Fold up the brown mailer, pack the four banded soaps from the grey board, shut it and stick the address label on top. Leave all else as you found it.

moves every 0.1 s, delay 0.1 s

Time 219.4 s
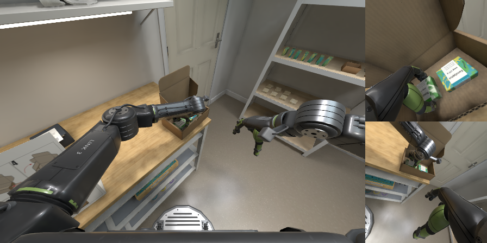C549 R559596312502600493466507594091t515494624i524600626m506599625r490540566l479540559e631559254 L498633368500600499574500433057t516490624i524418625m506419625r490457556l478458551e453569310 E500548

hold
hold
hold
L497498499
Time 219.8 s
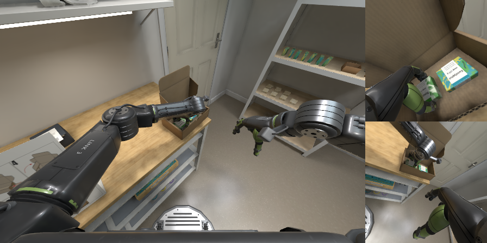C548 R559596312502600493466507594091t515494624i524600626m506599625r490540566l479540559e631559254 L498633368500600500574500433057t516490624i524418625m506419625r490457556l478458551e453569310 E500548

hold
hold
hold
L500499498
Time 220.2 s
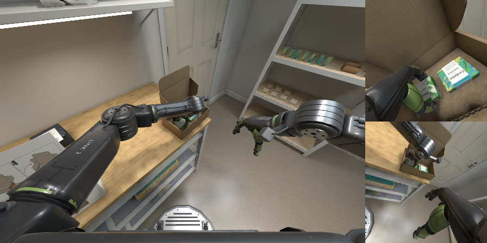C548 R559596312502600493466507594091t515494624i524600626m506599625r490540566l479540559e631559254 L497633368500600500574500433057t516490624i524418625m506419625r490457556l478458551e453569311 E500548

L500501498
L499503499
L498504499
L499504499
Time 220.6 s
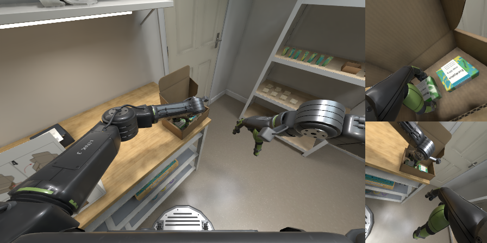C548 R559596313502600493466507594091t515494624i524600626m506599625r490540566l479540559e631559254 L497634368500600500574500433057t516490624i524418625m506419625r490457556l478458551e453570310 E500548

L499505499
L499498499
hold
hold
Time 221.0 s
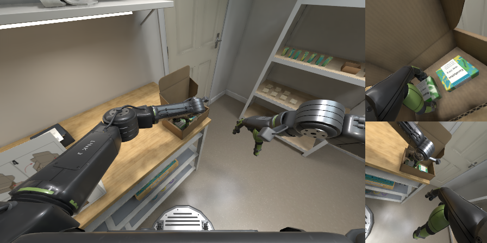C548 R559596313502600493466507594091t515494624i524600626m506599625r490540566l479540559e631559255 L497634369499600500574500433057t516490624i524419625m506419625r490457556l478458551e453570311 E500548

hold
hold
hold
Lt500489500i499505500m500505499
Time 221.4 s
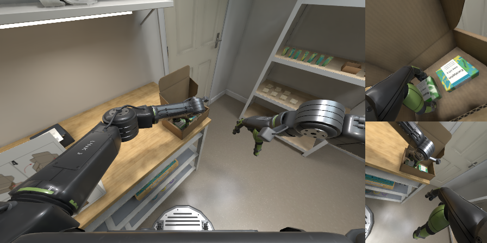C548 R559596313502600493466507594091t515494624i524600626m506599625r490540566l479540559e631559254 L497634368499600500574500433057t516490624i524419625m506419625r490457556l478458551e453570310 E500548

Lt500501500i500501500m500501500
Lt500502500i500498500m500498500
Lt500503500i500496500m500496500
Lt500509500i500489500m500488500r500501502l500501501
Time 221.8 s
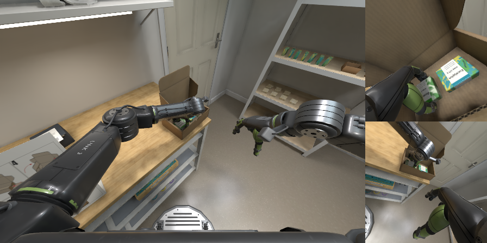C548 R559596313502600493466507594091t515494624i524600626m506599625r490540566l479540559e631559254 L497634368499600500574500433061t516493624i524417625m506417625r490457556l478458551e453570310 E500548

Lt500510500i500489500m500489500r500501504l500500503
Lt499505500i500493500l500501503
Lm500498500r500501506l501503504
Ll501502504
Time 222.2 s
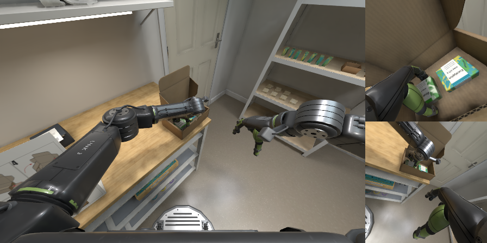C548 R559596313502600493466507594091t515494624i524600626m506599625r490540566l479540559e631559254 L497634368500600500574500433081t515502624i524406625m506406625r490458560l478459554e453570310 E500548

L499498498t500499500r500501505l501501503
L499497498r500500502
L499495499r500500502l500500502
L499487499
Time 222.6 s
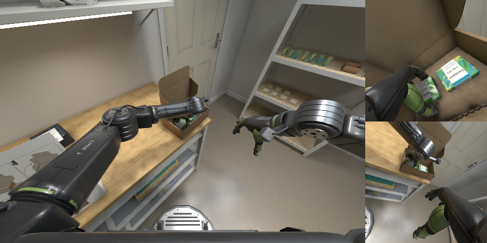C548 R559596313502600493466507594091t515494624i524600626m506599625r490540566l479540559e631559254 L497634368500600500574500433080t515501624i524406625m506406625r490460565l479461558e453570310 E500548

L499475499
L499475499
L499486499
hold
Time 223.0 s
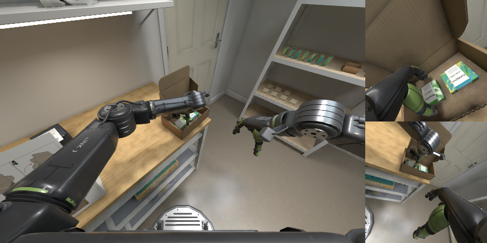C548 R559596313502600493466507594091t515494624i524600626m506599625r490540566l479540559e631559255 L497626368500600500574500433080t515501624i524406625m506406625r490460566l478461559e451567311 E500548

L499499499
hold
hold
L502479496501500499500t500506500i500494500m500494500
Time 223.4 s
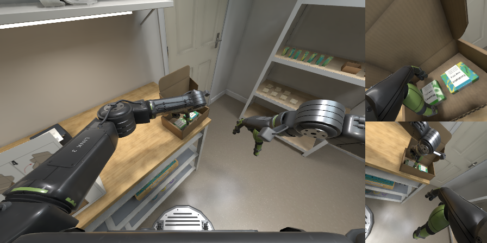C548 R559596313502600493466507594091t515494624i524600626m506599625r490540566l479540559e631559254 L497625368500600500574500433080t515501624i524406625m506406625r490460566l478461559e451566311 E500548

L506459491e500479504
L511453484e501474503
L514458477e502478501
L513462470500502499500e500473502
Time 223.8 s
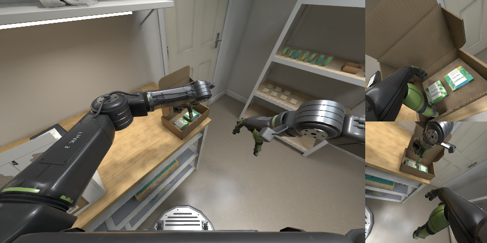C548 R559596312502600493466507594091t515494624i524600626m506599625r490540566l479540559e632559254 L501610364501600501574500433091t515506624i524400625m507400625r490460566l478461559e451559312 E500548

L509464464501504499500e495463501
L503465460501504499500e491456499
L500465458501504499500e490453496
L497466458501505499500e490450492
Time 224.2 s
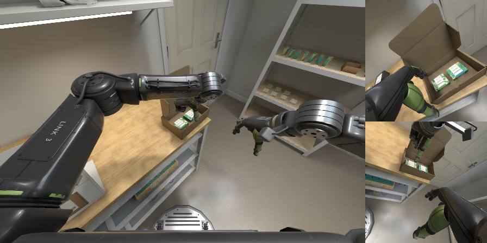C548 R559596313502600493466507594091t515494624i524600626m506599625r490540566l479540559e631559254 L505595349502600503571500429092t515507624i524400625m507400625r490460566l478461559e448545313 E500548

L496467458500506499500e491447487
L489468462500506498500e486448483
L481469468500506498500e477460484
L469472475500506499500e464473485
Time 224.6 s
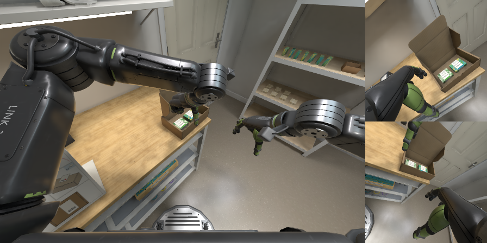C548 R559596313502600493466507594091t515494624i524600626m506599625r490540566l479540559e631559255 L502581332504600505565501424092t515507624i524400625m507400625r490460566l478461559e443523308 E500548

L459475481500507499500e455474480
L454475484500508499500e448478475
L453475484501508498500e445488474
L454476484501508499500e444497473
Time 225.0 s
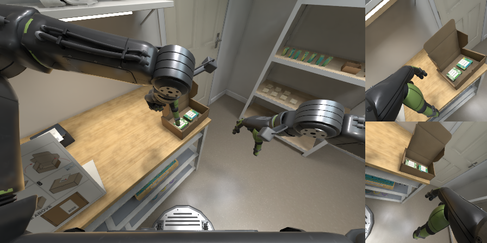C548 R559596313502600493466507594091t515494624i524600626m506599625r490540566l479540559e632559255 L485571324507600505556500417092t515507624i524400625m507400625r490460566l478461559e424511299 E500548

L454475485501507499500e445502469
L453476486500507499500e446507465
L453475486500508499500
L453476485501508499500
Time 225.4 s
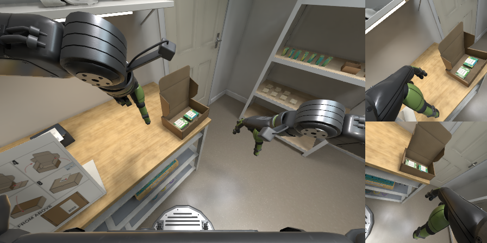C548 R559596313502600493466507594091t515494624i524600626m506599625r490540566l479540559e632559255 L466561318510599505546500411092t515507624i524400625m507400625r490460566l478461559e400512285 E500548

L452478485501507499500
L451483486501507499500
L450490487500507499500
L449497488500507499500
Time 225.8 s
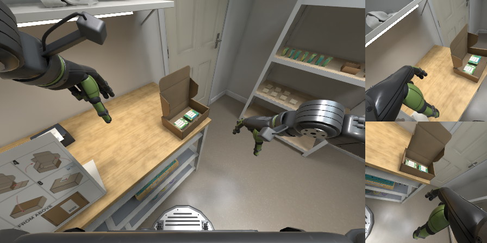C548 R559596313502600493466507594091t515494624i524600626m506599625r490540566l479540559e632559255 L446553312513599505536500407092t515507624i524400625m507400625r490460566l478461559e380522267 E500548

L448503489501507499500
L448507489501507499500
L448509489501507499500
L448509490500507499500
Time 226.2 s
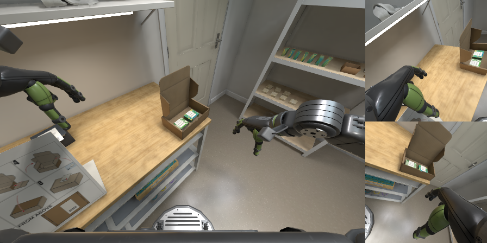C548 R559596313502600493466507594091t515494624i524600626m506599625r490540566l479540559e632559255 L424555308516599504525500403092t515507624i524400625m507400625r490460566l478461559e368541246 E500548

L451508490500506499500
L470505494
L490501498
L501499500500501501500
